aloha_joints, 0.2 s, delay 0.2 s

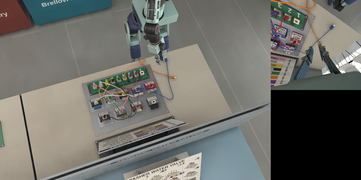R joints 65 7 39 133 23 36 -85, 393 -90 182, 26 21 -94, -65 76 -1, 24. Torso joints 391. Base. Camera 1027 -538 1550, -34 15 -93, 34 94 3
[1.136, 0.118, 0.688, 2.313, 0.409, 0.633, -1.488, 0.17, 0.391, 0.000, 0.000, 0.000]

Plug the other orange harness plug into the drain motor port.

[1.222, 0.583, 0.834, 2.304, 0.634, 0.385, -2.020, 0.17, 0.392, 0.000, 0.000, 0.000]
